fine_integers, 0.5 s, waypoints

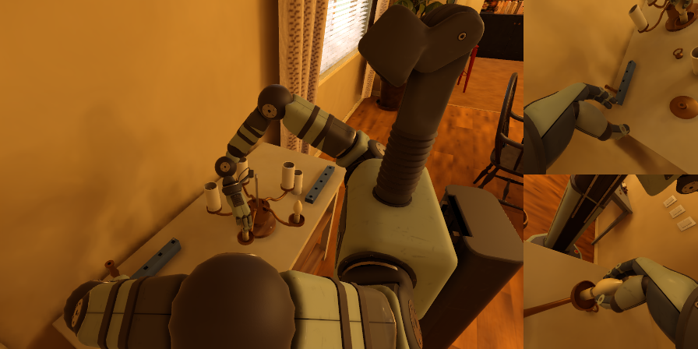R 419 -149 965, -1 -1 -100, -64 77 0, 24, tips 12 20 104, 19 57 105, 5 57 105, -8 37 46. L 524 240 1090, -1 1 -100, -71 71 2, 42, tips 13 -12 104, 20 -66 106, 5 -67 106, -8 -34 55. Base. Camera 177 440 1642, 23 -77 -60, -96 -27 -2
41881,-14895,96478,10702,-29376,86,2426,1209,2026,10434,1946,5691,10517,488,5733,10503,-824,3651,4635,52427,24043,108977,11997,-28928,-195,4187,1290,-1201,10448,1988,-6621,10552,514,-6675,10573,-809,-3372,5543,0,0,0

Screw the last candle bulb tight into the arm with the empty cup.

41810,-14900,96402,-6525,-30694,-3,968,1408,3990,9847,1818,4711,10232,475,4831,10204,-822,3655,4628,52412,24066,108975,12000,-28927,-193,4203,1275,-1223,10447,1986,-6637,10554,518,-6682,10569,-808,-3372,5554,2,-4,3
